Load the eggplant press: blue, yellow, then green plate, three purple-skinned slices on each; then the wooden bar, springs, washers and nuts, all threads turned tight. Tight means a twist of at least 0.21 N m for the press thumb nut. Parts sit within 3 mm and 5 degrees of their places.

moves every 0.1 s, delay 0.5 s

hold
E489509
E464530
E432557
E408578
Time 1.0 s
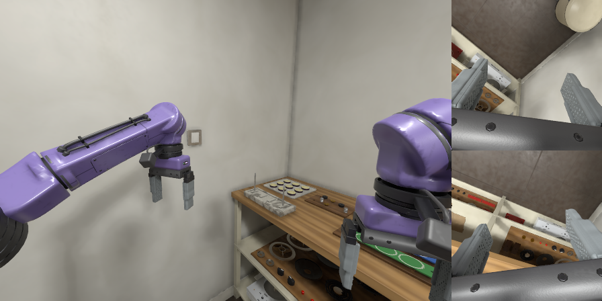C510 R558561300500600500408500538094e600536234 L464557358500600500408500539094e418537297 E522510

E404581
E424565
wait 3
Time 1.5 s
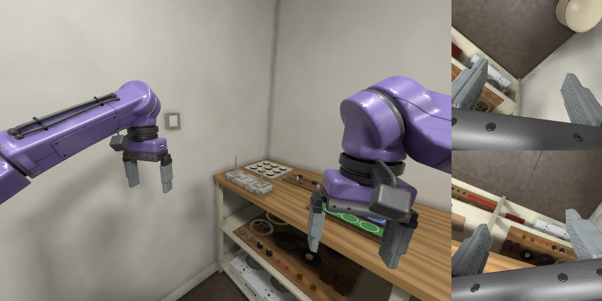C518 R546558308500600500403500524094e598533249 L444554351500600500403500524094e408534284 E514518

hold
hold
hold
hold
E501506
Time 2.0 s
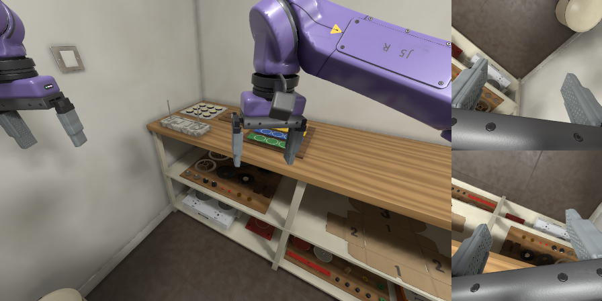C533 R518552319500600500400500493094e586527279 L409548329500600500400500493094e395528254 E496533

E504523
E507539
E507542
hold
hold
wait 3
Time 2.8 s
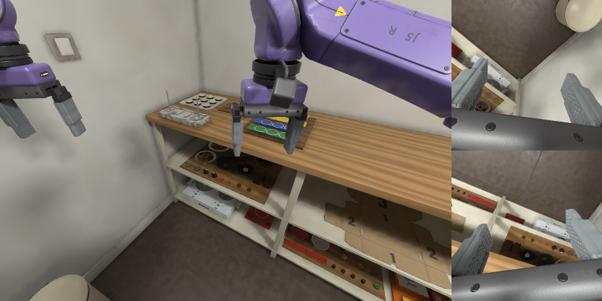C537 R519550319500600500400500494094e586525279 L409546330500600500400500494094e395526255 E496537

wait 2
R500499500 L500499500
R500494500e500495500 L500494500e500495500
R500487500e500487500 L500487500e500487500
R500479500e500479500 L500479500e500479500
R500472499e499473499 L500472499e502473500
R500468499e498469496 L500467499e504470500
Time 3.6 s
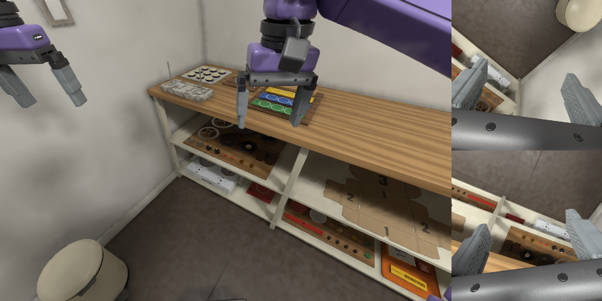C543 R520548320500600500400500495094e587523278 L411544333500600500400500496094e396524258 E497543

R500468500e498470497 L500468500e503470500
R500469500e499469497 L501469500e502471500
R500471500e500471499 L500471500e500472500
R500472500e500472500 L500472500e500472500
R500473500e501473501 L500473500e500473500
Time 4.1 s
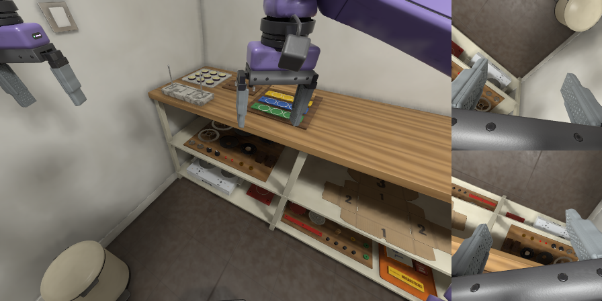C543 R520547320500600500400500495094e587524278 L411543333500600500400500496094e396525258 E497543

R500473500e501474501 L500473500e499473500
R501472500e500472500 L500472500e500472500
R501471500e500470498 L500471500e500471500
R500471500e500471499 L500471500e500471500
R500472500e500473501 L501472500e500472500
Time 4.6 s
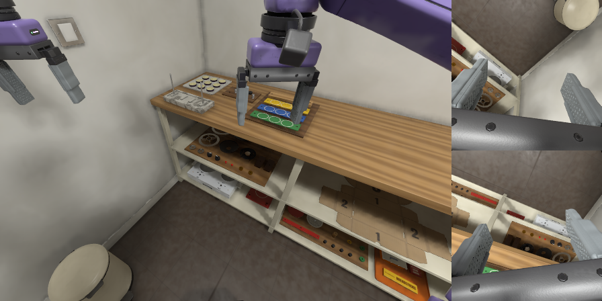C543 R520547320500600500400500495094e586523277 L411542333500600500400500496094e397524258 E497543

R500475500e501476504 L500475500e498474500
R500479500e503478504 L500480500e495477499
R500487500e503485503 L500487500e496484499
hold
hold
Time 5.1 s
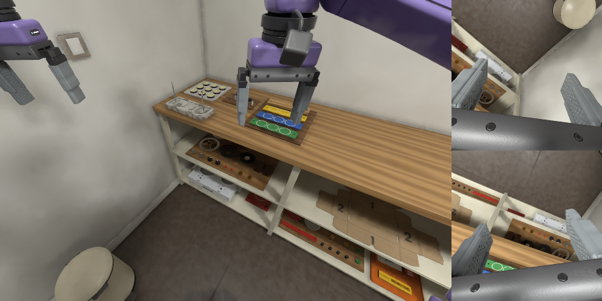C543 R520547320500600500400500495094e586523277 L411542333500600500400500496094e397524258 E497543

hold
hold
L501500500
L506502500500503500500
L514506500499507500500e505496500
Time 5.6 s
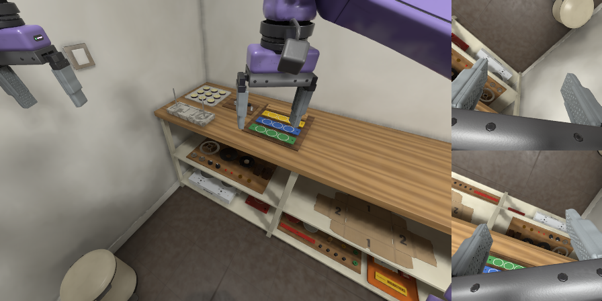C543 R520548320500600500400500495094e587523279 L411544333500600500400500496094e396524258 E497543

L525511500498513499500e509493501
L535517500496519499500e515489500
L544524500496524498500e518487501
L549531499496527498500e522485500
L550538498496530497500e525484499
L549544496496532496500e528483498
L545550495497533496500e531483497
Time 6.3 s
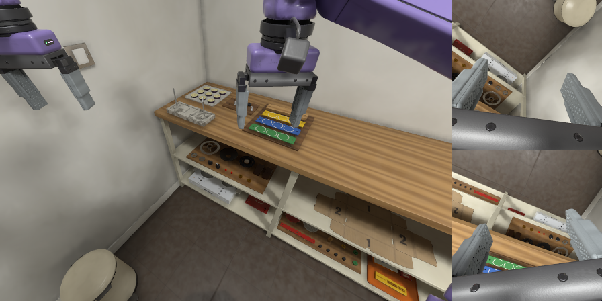C543 R520548320500600500400500495094e587523278 L416546333500600499400500504094e397523258 E497543

L538553495499532496500e532484496
L530555495501531496500e533485494
L520554495502530496500e532486494
L511552495504528497500e532487493
L503547495505525499500e530489493
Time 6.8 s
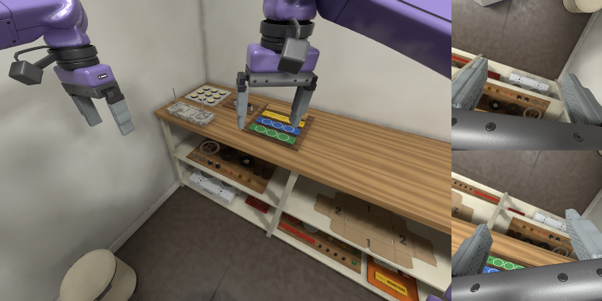C543 R520548320500600500400500495094e587523278 L436561332502600492410505543094e406517258 E497543

L497542496506522500500e528491492
L493535496506519501500e524493493
L491527497505516501500e520495494
L491520498504512501500e516496495
L493513499503508501500e511497497
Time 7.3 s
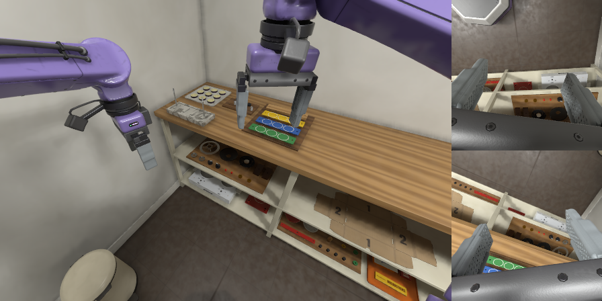C543 R520548320500600500400500495094e587523278 L446583330503600492437508577094e419511256 E497543

L496507499502505501500e507498498
L498503499
hold
hold
hold
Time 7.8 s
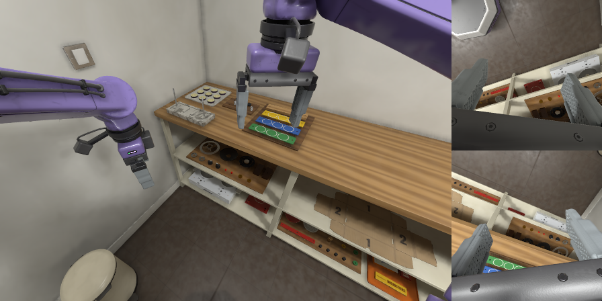C543 R520548320500600500400500495094e587523278 L443596329501600499457502590094e429508254 E497543

B500500501
B502500507
B504500517
B508500530
L498501501 B511500542
B514501553
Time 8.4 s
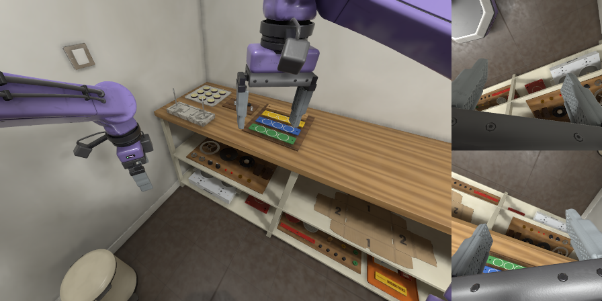C543 R520548320500600500400500495094e587523279 L442597329500600500460500592094e431508253 E497543

R498500502 L498501501500499500500 B516501562
L498500500 B518501569
R498499500e498497497 B519501575
B520502581
L499500499 B521502584
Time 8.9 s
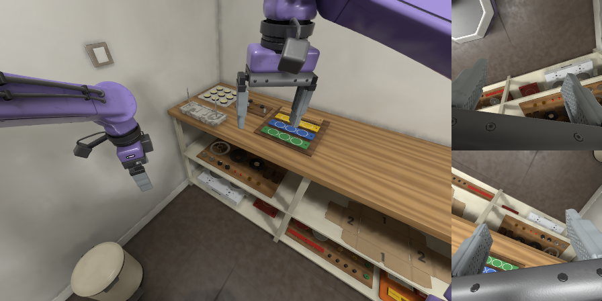C543 R520548320500600500400500495094e588523276 L442597329500600500460500592094e431508254 E497543

B522502584
B522502582
B521502580
B520502576
B518501570
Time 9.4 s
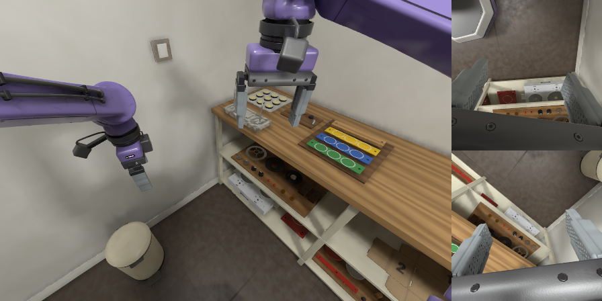C543 R520548320500600500400500495094e588523274 L442597329500600500459500591094e431508254 E497543

B516501562
B514501553
B511501544
R502500499 L502499500 B508501532
B505501520
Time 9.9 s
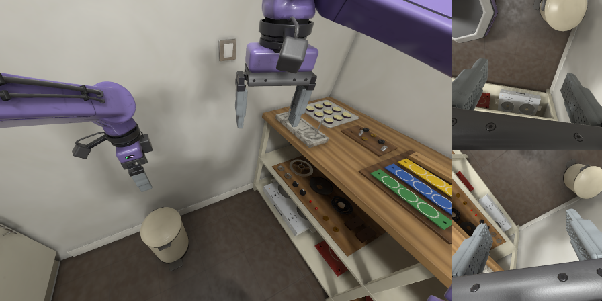C543 R520548320500600500400500495094e588522274 L442598328500600500459500591094e431508253 E497543

hold
Re502503503 L502499500500501500500 B505500496
B512500486
L501500501 B521500476
R501502504 L501502504 B529500466
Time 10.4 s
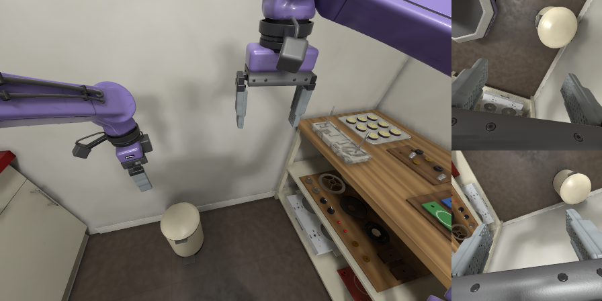C543 R520548320500600500400500495094e587522277 L442598328500600500459500591094e431508253 E497543

R501502504 B537499455
R502501502 B545498446
L502500501 B552497439
B558497434
B563496428
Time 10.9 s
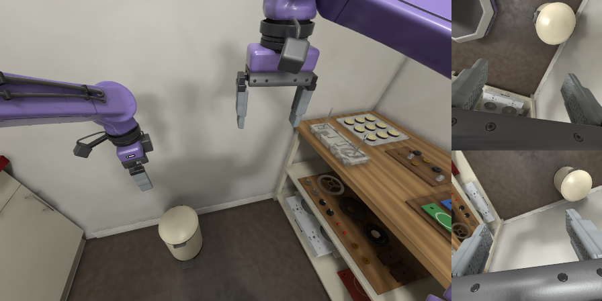C543 R520548320500600500400500495094e587523279 L443597329500600500460500592094e430508252 E497543

R501501502 L501501502 B568495423
B572494418
B575494416
B576493415
B577493415
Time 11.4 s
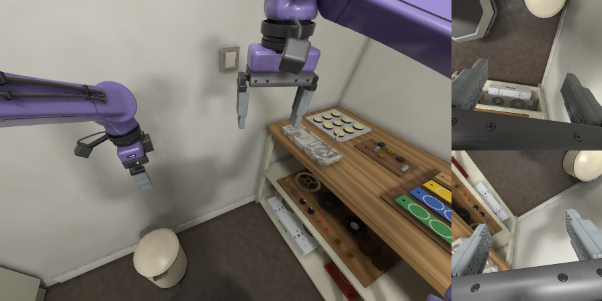C543 R521548320500600500400500495094e586523278 L443597329500600500460500592094e430508249 E497543

B576493416
B575493419
B573494421
B570494426
B565495430
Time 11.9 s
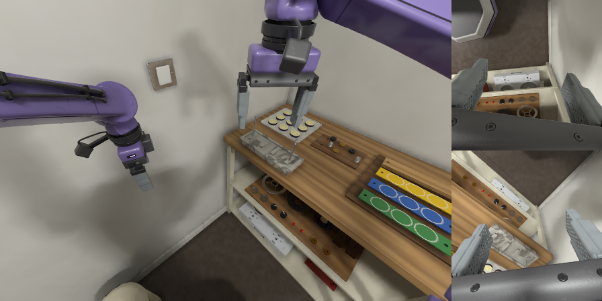C543 R521549320500600500400500495094e586523277 L443598329500600500460500592094e430508247 E497543

B560495435
B555496443
B548497449
R500499498 B541497458
L499499498 B533498465
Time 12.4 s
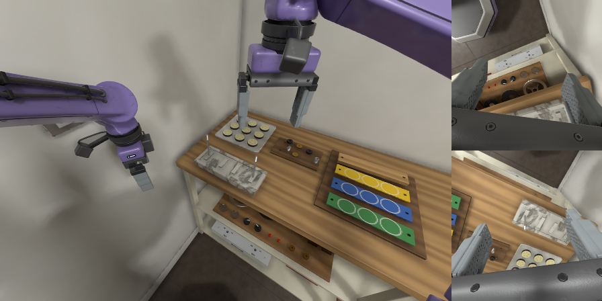C543 R521549320500600500400500495094e586523277 L443598329500600500460500592094e430508248 E497543

B525498475
R499499497 B516499485
R498499497 L498499497 B508499493
hold
hold
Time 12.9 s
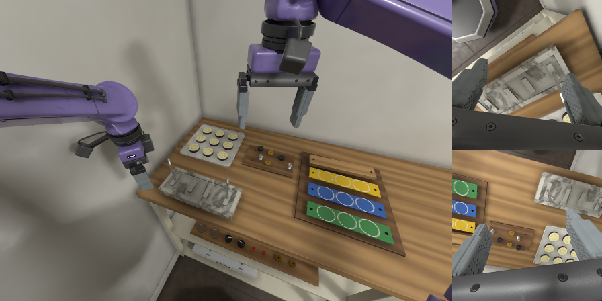C543 R521549320500600500400500495094e587523277 L443598329500600500460500592094e430508250 E497543

L500499498
hold
hold
hold
hold
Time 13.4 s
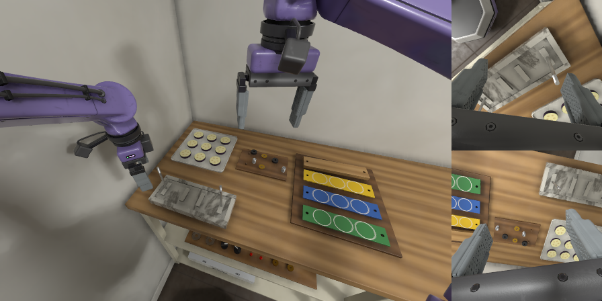C543 R521549320500600500400500495094e587523278 L442598329500600500460500592094e431508253 E497543

hold
B500500497
B500500485
B500500470
R502500500 B500500462
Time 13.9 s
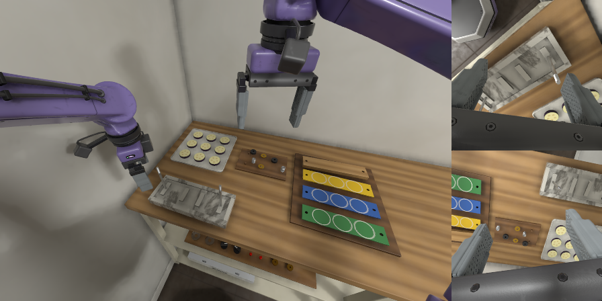C543 R520549320500600500400500495094e587523278 L442597329500600500460500592094e430508253 E497543

L503499500 B500500470
hold
R498500500 L499500500
hold
hold
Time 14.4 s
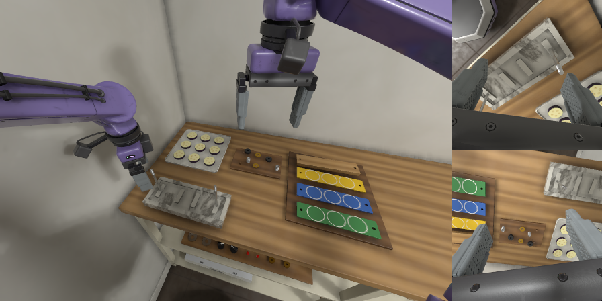C543 R521548320500600500400500495094e587523280 L443598329500600500460500592094e431508252 E497543

hold
hold
hold
hold
hold
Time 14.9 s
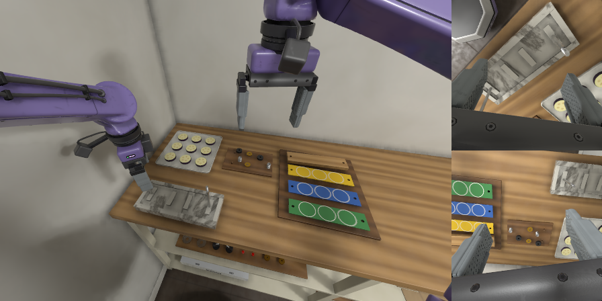C543 R521548320500600500400500495094e588523279 L443597329500600500460500592094e431508253 E497543

hold
R501501503501501499500
R503503508503501499500
R504507515507503497500
R505510523511504496500e500498498
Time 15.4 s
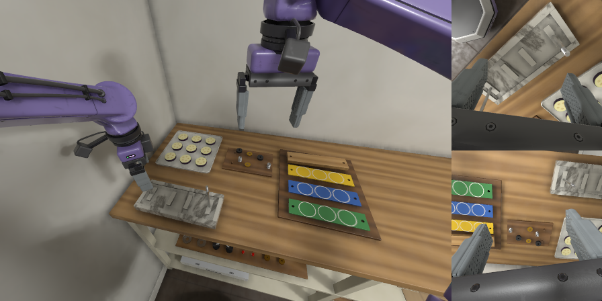C543 R521549320500600500400500495094e587523279 L443597329500600500460500592094e431508253 E497543

R508512531514505494500e498496497
R511513539518506493500e497495495
R514513546521506492500e497496496
R516512552525506491500e498496495
R518510557528505490500e498495495
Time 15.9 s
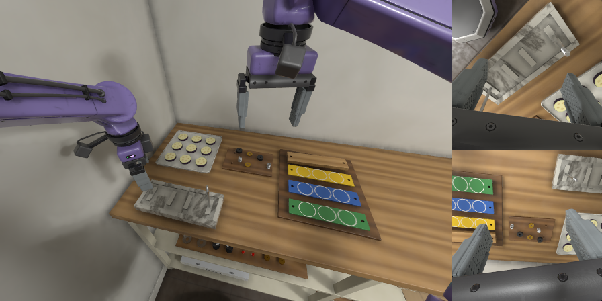C543 R521550323502600504400502497094e587523279 L443597329500600500460500592094e431508253 E497543

R520508561531504490500e498495495
R521504563533502490500e497494493
R520501563534499490500e497494493
R518498562534495491500e497493492
R514496559533491491500e498493491
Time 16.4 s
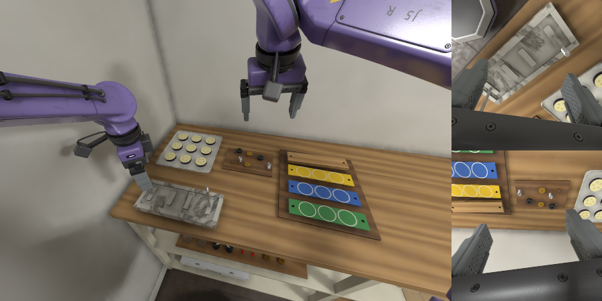C543 R526555341514594530401512508094e586522277 L443597329500600500460500592094e431508253 E497543

R510497553531487492500e498493490
R506500546527483493500e498493490
R502506537523479494500e498492488
R498513528518475494500e498492488
R496522518512473495500e498492488
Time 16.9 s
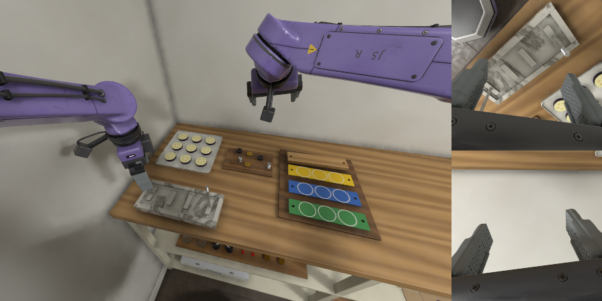C543 R535557366526569568403521516094e585520275 L443597329500600500460500592094e431508253 E497543

R495529510505471495500e498493489
R496532504499469494500e498494490
R497532500496468492500e496495492
R500531496493469489500e495496495
R504531492490470486500
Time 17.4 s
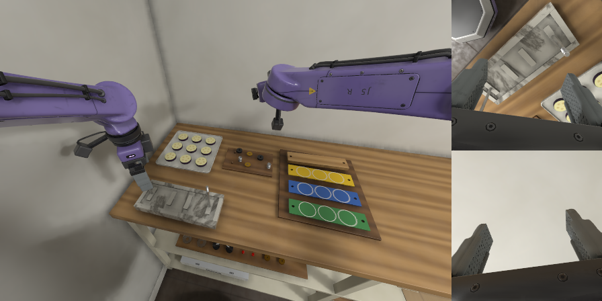C543 R537558383510539592404527498094e584517271 L443597329500600500460500592094e431508253 E497543

R511532487487471484500
R519535481484473482500e493497499
R528536475481476481500e494498499
R537537469478479480500e494498499
R546536465477482479500
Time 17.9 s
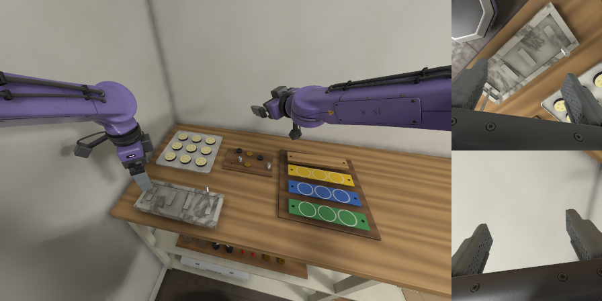C543 R535571385474542587417536458094e582514267 L443597329500600500460500592094e431508253 E497543

R552532462476485479500
R556527460476488479500
R558522459475491480500e493498500
R558516459476493481500e495499500
R556511460478495482500e496499500
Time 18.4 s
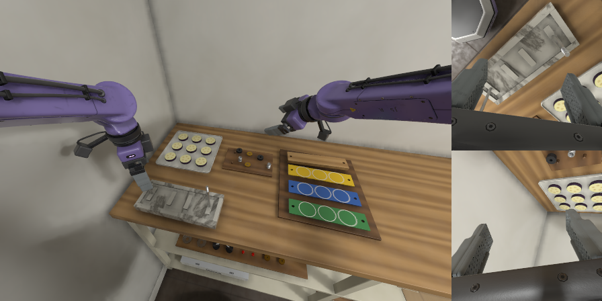C543 R545585376461569561448538424094e580513267 L443597329500600500460500592094e431508253 E497543

R553506462480496483500e495499500
R548502466482497484500e495498500
R542499470484499486500e496499501
R534497475487499488500
R527497480489500491500
